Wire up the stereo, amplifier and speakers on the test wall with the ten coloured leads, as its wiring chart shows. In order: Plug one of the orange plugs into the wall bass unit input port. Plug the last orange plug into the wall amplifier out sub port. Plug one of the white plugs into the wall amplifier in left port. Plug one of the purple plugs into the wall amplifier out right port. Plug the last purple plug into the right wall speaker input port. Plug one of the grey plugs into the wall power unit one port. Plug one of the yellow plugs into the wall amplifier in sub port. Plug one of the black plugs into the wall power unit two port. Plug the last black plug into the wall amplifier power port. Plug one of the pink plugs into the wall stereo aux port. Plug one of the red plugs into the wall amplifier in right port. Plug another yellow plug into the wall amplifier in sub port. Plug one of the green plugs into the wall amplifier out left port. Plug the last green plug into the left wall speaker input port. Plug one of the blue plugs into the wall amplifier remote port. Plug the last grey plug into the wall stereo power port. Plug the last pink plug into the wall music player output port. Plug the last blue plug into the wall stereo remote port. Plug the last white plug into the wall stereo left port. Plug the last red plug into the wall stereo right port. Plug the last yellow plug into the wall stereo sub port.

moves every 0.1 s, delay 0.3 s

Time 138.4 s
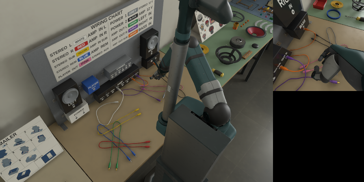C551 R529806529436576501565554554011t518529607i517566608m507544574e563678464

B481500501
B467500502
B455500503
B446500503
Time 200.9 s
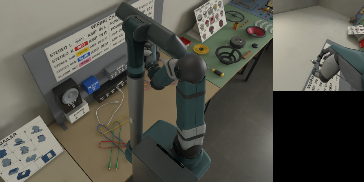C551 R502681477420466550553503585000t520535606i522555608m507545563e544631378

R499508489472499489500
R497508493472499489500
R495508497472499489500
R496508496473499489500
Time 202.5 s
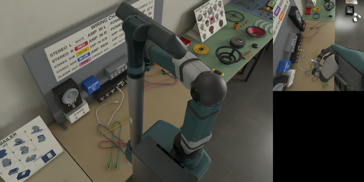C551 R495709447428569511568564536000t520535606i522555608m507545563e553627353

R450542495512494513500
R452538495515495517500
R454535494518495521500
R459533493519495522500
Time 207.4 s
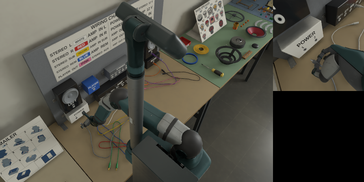C551 R413825441427565477517549585000t521535606i522555608m507545563e483701402

R503501497515480494500
R502501496514481495500
R502501496513483495500
R501501497512485495500
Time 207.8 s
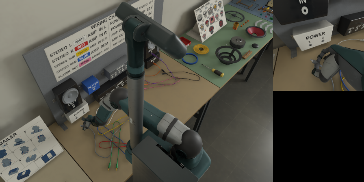C551 R415826439442577473492528596000t521535606i522555608m507545563e483701403

R501501497511487496500
R501503497509488496500
R501506497508490497500
R501512498505494498500
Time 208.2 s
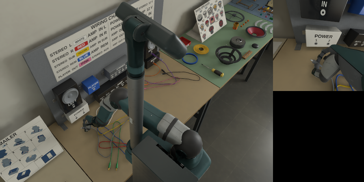C551 R416827438456587476468509594000t521535606i522555608m507545563e483701402

R501516499
R500514499
R500511499
hold
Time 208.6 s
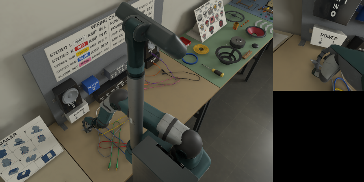C551 R417830438464591481455501589000t521535606i522555608m507545563e483704402

hold
R501501500
hold
hold
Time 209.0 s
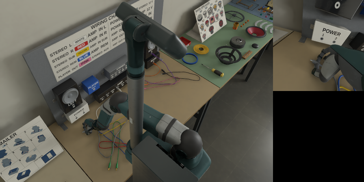C551 R417835437464591481455501589000t521535606i522555608m507545563e482708402

R500501500499503503500t501510496i499490494m500500499
R500501500497506506500t500507496i498492495
R501501499497507508500t500506498i499494497
R501501499497507508500t499504498i500496498
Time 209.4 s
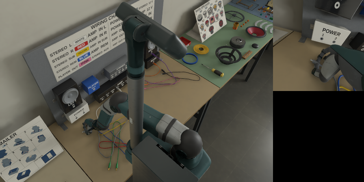C551 R417835437464591481455500589000t521535606i522555608m507545563e482708402

R501501499497507508500t499503499i501497499
R501501499497506508500t499503499m500500501
R501501500497506508500t499502499i501497498m500500502
R501501500497506508500m500500503
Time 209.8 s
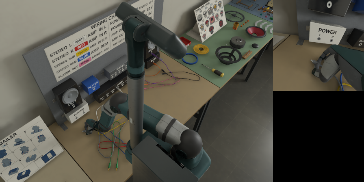C551 R417835437453586481463500593000t520535606i519555608m507545562e482710402

R500501499498505508500i500498498
R500501499498505508500i500498499m500499502
Rm500499502
R501501500
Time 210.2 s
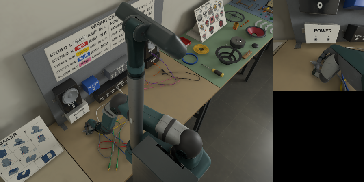C551 R416834437441579483472500596001t519534606i519556608m507545564e482712403

Rt499501500m500500502
hold
hold
Rt499503499i500497499m500500501
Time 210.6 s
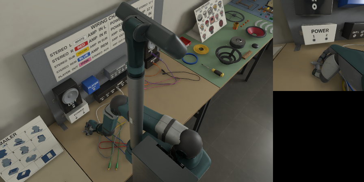C551 R416834437435575484476500597001t519534606i519556608m507544567e482714402

R500500500t500506497i501494497
R500498500t501510495i502490494m500500499
R500496500t501512494i502489493m500500497
R500492500
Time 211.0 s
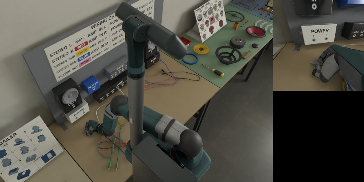C551 R416834437435575484476500597001t519534606i519556608m507544568e482714403

R500489499m500500497
R500487499i497489493m500501498
R499484500t502513493m500501498
R499483500
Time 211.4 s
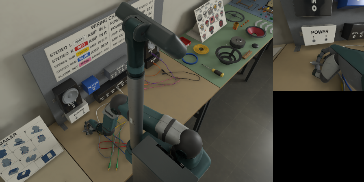C551 R416833437435575484476500597000t518534607i524555608m507544566e482712403

R500484500
R500487499
R500491499
hold
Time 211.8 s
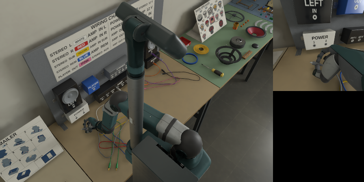C551 R416826437435575484476500597001t518534607i522555608m507545564e483706402

R500499500
Rt503513493m500501499
hold
hold
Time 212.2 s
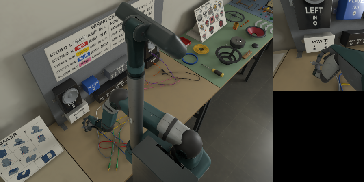C551 R416822437435575484476500597001t518534607i522555608m507545563e483702402

hold
hold
R500500500496503501500
R500499500491507502500
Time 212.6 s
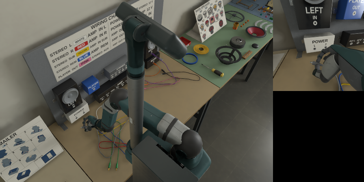C551 R416822437435575484476500597001t518534607i522556608m507546563e483702402

R500499501488509503500
R500499501486511504500t504513493i499488492
R500499501483514504500
R500499501481516504500
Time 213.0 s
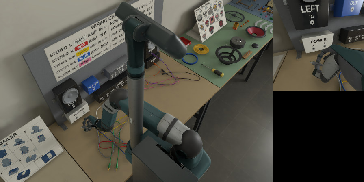C551 R416822437432572482483508598001t518534607i522556608m507546563e483701402

R499498501480518504500i501489493
R499498500480519504500
R500499500480519503500
R500499500480520502500
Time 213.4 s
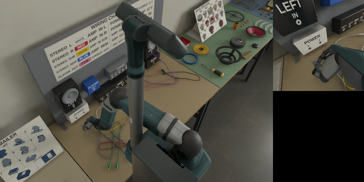C551 R415821438424562480503534594001t519535607i519556608m507546563e483700402

R499498501481520502500
R499498500482520502500
R499498500483520502500
R499498500485519501500
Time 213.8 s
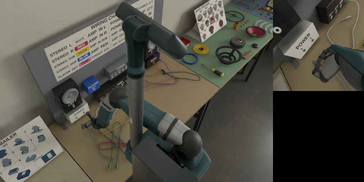C551 R415820438416552487526561575001t520535607i520556608m507546563e483697401

R499498500487517500500
R497499501489515500500
R492502506491512500500
R487505511494509500500
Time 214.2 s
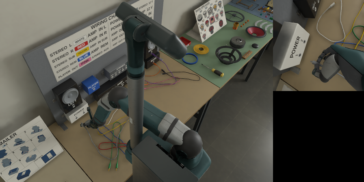C551 R414820438412548500543577547001t520535607i520556608m507546563e482695399

R486506514497505500500
R487506514
R490505510
R494503506
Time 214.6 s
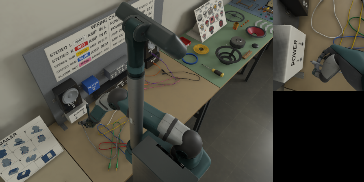C551 R410821442413549509549582530001t520535607i520556608m507546563e482698399

R498501504
R499500502
hold
R500500500
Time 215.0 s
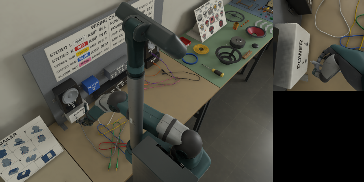C551 R406823446413549510549582530001t520535607i520556609m507546563e481704400

hold
hold
R500500501503497500500
R499500502505493500500
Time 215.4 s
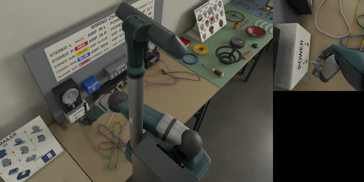C551 R406823446413549510549582530001t520535607i520556609m507546563e481704400

R499501502506492500500
R499501502505493501500t502512494i501488492
R498500503503496501500
R497499504501499500500
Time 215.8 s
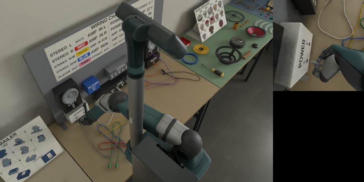C551 R405823447413549506547580537001t520535607i520556609m507546563e482705400

R497499504
R497500503
R498500502
R499499502
